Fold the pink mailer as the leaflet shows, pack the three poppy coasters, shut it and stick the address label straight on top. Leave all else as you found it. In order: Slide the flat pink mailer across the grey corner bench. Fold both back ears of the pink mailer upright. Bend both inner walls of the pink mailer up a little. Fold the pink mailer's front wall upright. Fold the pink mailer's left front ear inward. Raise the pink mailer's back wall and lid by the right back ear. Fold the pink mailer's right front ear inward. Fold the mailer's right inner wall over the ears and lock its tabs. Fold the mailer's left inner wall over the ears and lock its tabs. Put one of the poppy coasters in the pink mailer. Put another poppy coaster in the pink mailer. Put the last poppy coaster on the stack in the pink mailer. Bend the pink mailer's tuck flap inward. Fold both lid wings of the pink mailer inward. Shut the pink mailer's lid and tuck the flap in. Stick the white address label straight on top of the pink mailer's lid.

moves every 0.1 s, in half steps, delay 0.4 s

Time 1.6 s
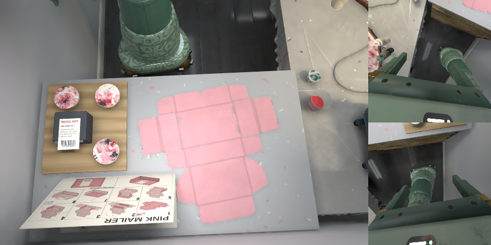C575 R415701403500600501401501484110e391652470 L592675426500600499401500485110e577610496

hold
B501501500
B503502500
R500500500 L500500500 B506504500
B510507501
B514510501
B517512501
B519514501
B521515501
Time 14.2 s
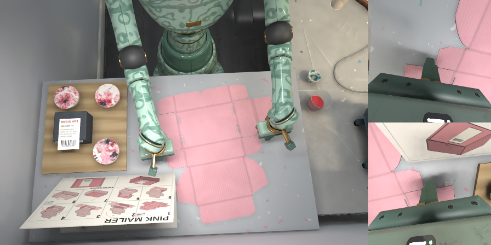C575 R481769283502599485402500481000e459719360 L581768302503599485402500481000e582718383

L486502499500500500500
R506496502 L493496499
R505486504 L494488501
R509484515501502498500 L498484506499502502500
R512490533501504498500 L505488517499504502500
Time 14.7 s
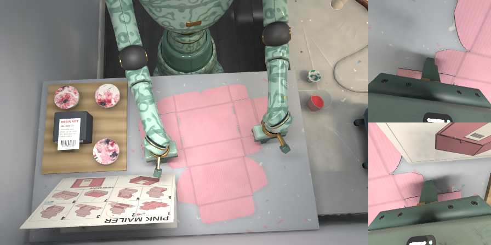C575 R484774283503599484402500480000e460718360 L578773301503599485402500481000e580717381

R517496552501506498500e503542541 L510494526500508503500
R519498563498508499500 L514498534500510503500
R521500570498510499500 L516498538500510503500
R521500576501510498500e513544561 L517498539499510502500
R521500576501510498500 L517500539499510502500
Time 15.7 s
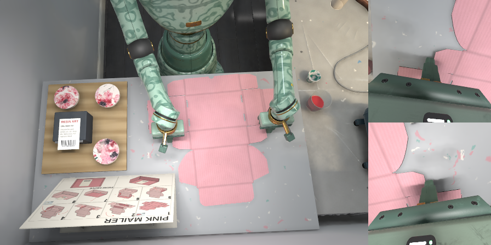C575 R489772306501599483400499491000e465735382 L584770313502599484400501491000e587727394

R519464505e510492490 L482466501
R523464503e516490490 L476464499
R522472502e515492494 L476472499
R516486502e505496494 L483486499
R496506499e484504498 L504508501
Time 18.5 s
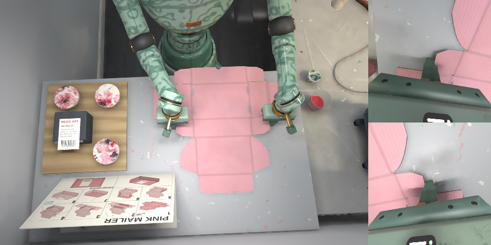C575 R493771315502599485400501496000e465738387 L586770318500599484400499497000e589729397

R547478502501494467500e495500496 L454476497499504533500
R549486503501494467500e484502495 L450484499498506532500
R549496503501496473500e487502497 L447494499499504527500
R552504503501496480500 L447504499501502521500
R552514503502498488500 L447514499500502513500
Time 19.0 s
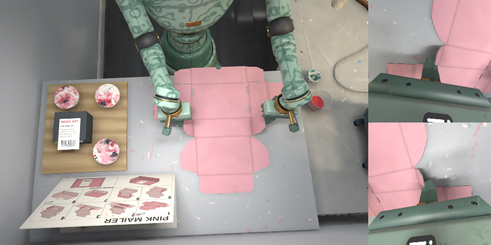C575 R502762316525596485403524493000e468737387 L577761317476596484403476500000e587729395

R550522501500500497500 L450522499499502502500
R544532502500502510500 L456532501500500487500
R534536502498504522500 L464538500500496477500
R522534502499504524500 L476536501501496476500
R512528502498504522500 L489528501499496479500
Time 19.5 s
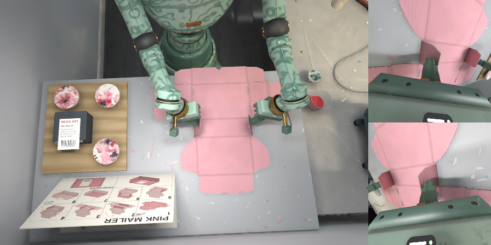C575 R514763316542590487409541490000e467737386 L565761317458590485409458503000e583730395

R504514501499502514500 L494516501498498486500
R499498502 L500500500
R492470501499502507500e496496489 L507470501501498493500
R479440501499504514500e493490477 L520438501501498486500
R459424500499502517500e497488478 L539424503501498483500
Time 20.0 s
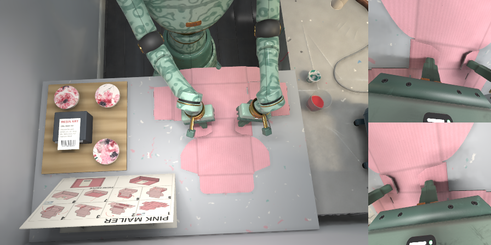C575 R523772316525596485403524493000e472734384 L556770317476596484403476501000e576732396

R442426500499502517500e502490484 L559426503501496483500
R433434498499504517500e503492490 L569436504501496483500
R436450497500502516500e512494497 L566448501501498486500
R460472499e514496501 L540470501502500491500
R484490500
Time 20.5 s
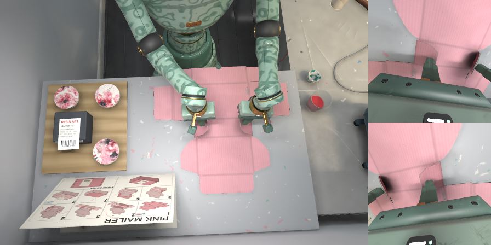C575 R518762316516598485401515494000e472732381 L560760317485598484401485500000e576730394

L502498501
hold
hold
R500498500
Re494498495
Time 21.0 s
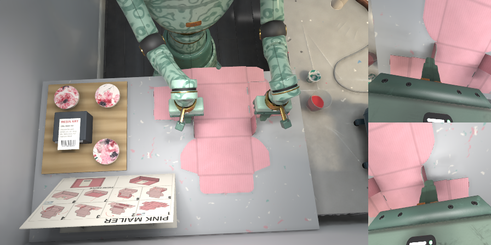C575 R506751316506599484400506495000e474731380 L573749317495599484400495498000e580727391

Re482500488
Re472500483
hold
hold
hold
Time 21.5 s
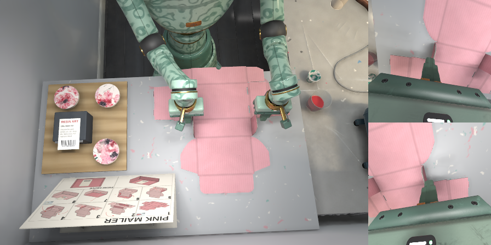C575 R506751316506599484400505495000e473731380 L573749317495599484400495498000e580727391

B499501500
B494506500
B485514500
B478522500
B475525500
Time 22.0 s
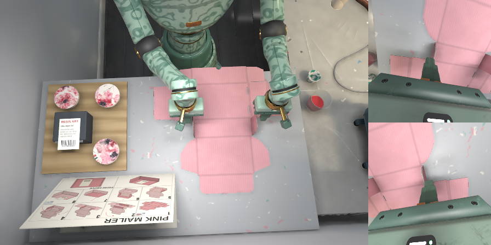C575 R506751316506599485400505495000e470731378 L573749317495599484400495498000e580727391

B476524500
B481518500
B489510500
hold
hold
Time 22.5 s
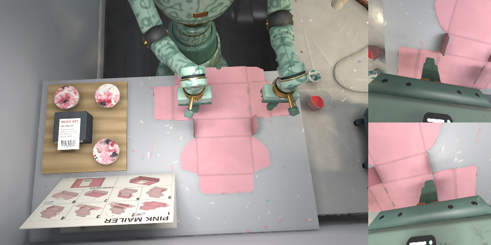C575 R515751329506599484400505495000e478731391 L582749330495599484400495498000e589727403

hold
hold
hold
hold
hold
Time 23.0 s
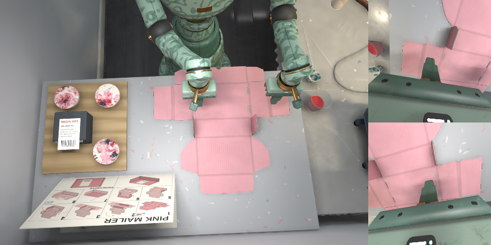C575 R516751331506599485400505495000e480731394 L583749333495599484400495498000e591727407

hold
Re469498481
R500498500e440492463
Re429484454
Re427476450
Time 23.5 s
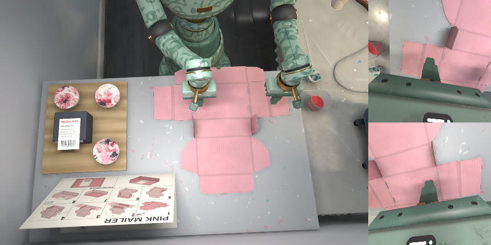C575 R516751332506599485400505495000e480731394 L583749333495599484400495498000e590727407

Re429466448
Re433458449
Re439452451
R493500502e441448456 L503500502
R453506508502500501500e417460475 L527506514501500498500
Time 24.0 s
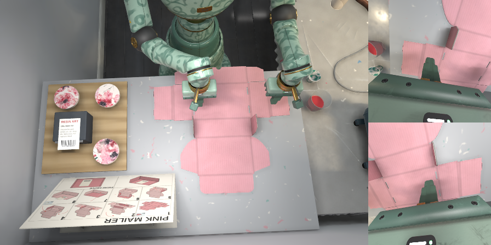C575 R517751332506599484400505495000e463726382 L583749333495599484400495498000e590727407

R404512518503500502500 L553514527502500497500
R379516524505500504500 L565520534504498495500
R373516524505500504500 L568522534504498495500
R375520523505502504500 L569528529504500495500
R379526521503502505500e407500556 L565536524502500497500
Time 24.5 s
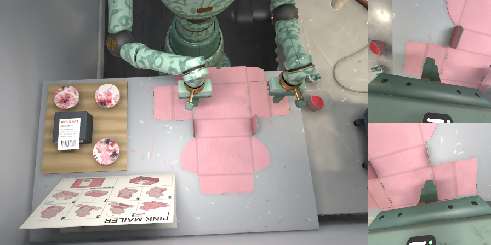C575 R510752333505599484400504495000e449717374 L587750335496599485400496498000e592727408

R391548515 L559548516
R405568507 L549554509
R442552502 L530536504500500497500
L512514502
hold
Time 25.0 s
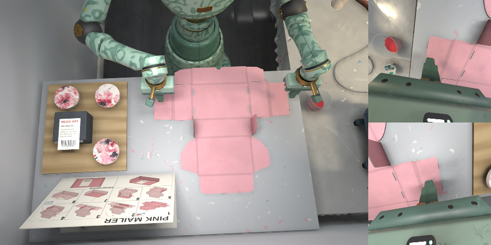C575 R477758338501599487400501496000e421716385 L605759342500599488400499497000e601730416

R502498501
R500500500 L500500500
R500516500502500501500 L500514503
R499532502 L502532504
R499536502 L502538504
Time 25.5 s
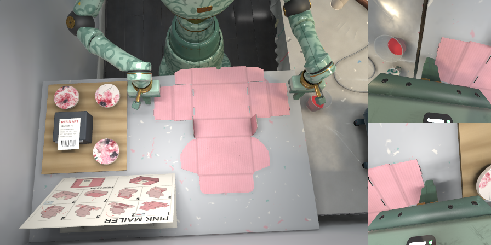C575 R467767339501599487400500496000e413718393 L611765343501599488400500497000e605731419

R502528501 L499530502
R513518503 L486516499
R524504501 L474504500
R523500500 L477500500
hold
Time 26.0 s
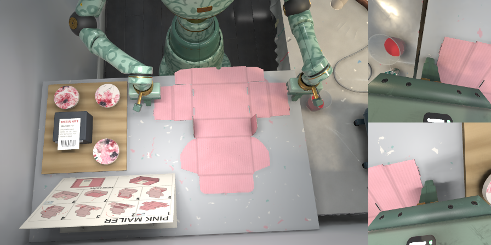C575 R467773339500599488400500496000e414720394 L611771343501599488400500497000e605732421

R507492501 L493492499500500503500
R506484502 L493484499
R510470503 L488472498
R516460502 L483462499
R523456503499498492500 L476456499499500507500
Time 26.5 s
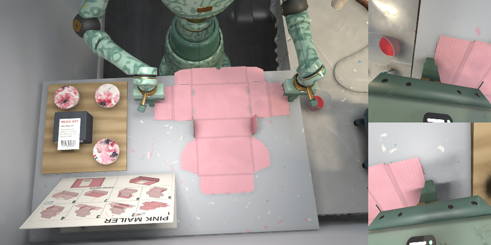C575 R470774339499599488400499496000e417721393 L608772343502599488400501496000e604732421

R530458504501498486500 L470456496499502514500
R539460503501498480500 L460460496499504520500
R549464503501496476500e507504498 L451464497499504524500
R553472504501496476500e513512500 L447474496499502524500
R547482502501498480500 L451482497498502522500e505496497
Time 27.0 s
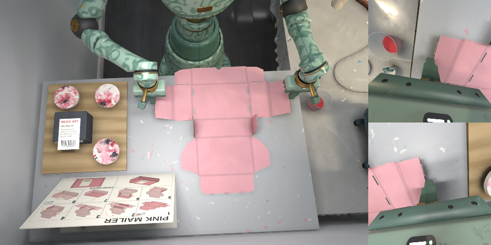C575 R473764339503599488400503496000e416718391 L605762343498599488400498497000e602732418

R509498502501500493500 L487498500501500508500e519494502
R463512499499502507500 L534516502501498493500
R437528499499502517500 L559532503501498483500
R434534499499502520500 L563536504501498480500
R456524498500502516500 L546524503501498486500
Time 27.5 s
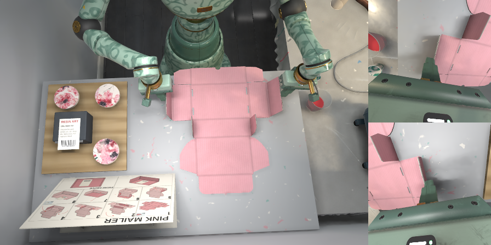C575 R482758339519598489402518494000e418719390 L596756343483598487402482498000e602730416

R483508499 L519508502499500494500
hold
hold
R521466499500500500540 L489470533
R548438497500500503540 L475446564497500500500e537508547
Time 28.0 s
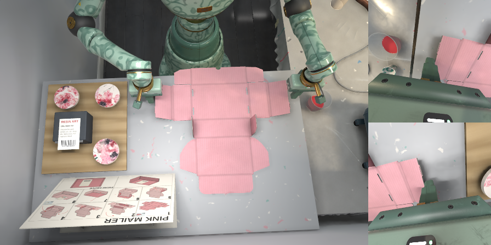C575 R470764339506599488400505496000e413718393 L608763343495599488400495497000e606730419

R579450497502500504540 L446458572493500502500e558500559
R606484495502500504540 L415488565493500505500e552496554
R616500492502500504540 L398504557495502506500
R617504491502500504532e609508456 L394506556494502508500
R613514490502500504500e612508469 L396508557491502505500
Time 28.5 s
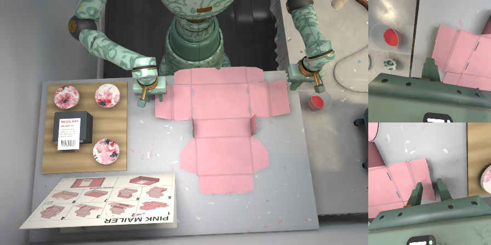C575 R480756338504599489400504496046e420716385 L602755353495599484400495497000e612732427

R608526489502500507500e613506480 L399512560489500504500
R597544488500500510500 L400518558488500503500
R582556486498500509500 L403524558486500502500
R553554491498500506500 L404526556484502500500
R525544494 L407528556484502500500
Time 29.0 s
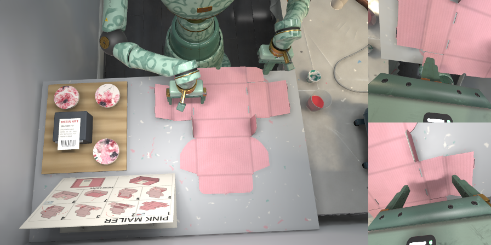C575 R507758336500600492400499496108e442717376 L577757367492597477400491499000e612736436

R507536498 L425548543487500500500e469514555
R500530500 L446564526492500501500e489506540
R500518500 L473548512e502500520
Le505498507
R499512502 L502504497500500500500
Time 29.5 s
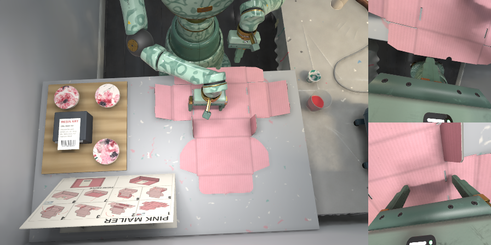C575 R523771333493599492400493496108e465719375 L552764382491593465400490500000e599744451

L502500497
L502504497
L505526494
L507546488500502500500
L506528479
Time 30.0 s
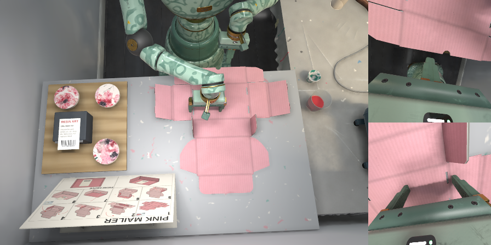C575 R523773333495599491400495496107e464720376 L547773384491592462400490500000e598744456

L503496477
L501466480
L501450483
L499440482500500503500e480504474
L496436476499500504500e478502467
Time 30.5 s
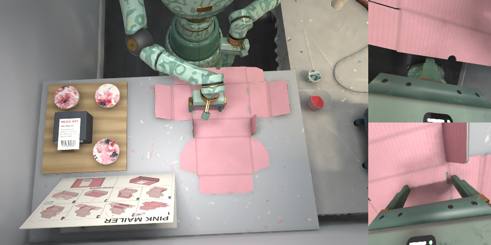C575 R523773333495599491400495496107e464720376 L548778380491592462400490501000e599744454

L495442468496502505500
L496454461494504508500
L497466452493504509500
L498474448490504510500
L501484444491504508500
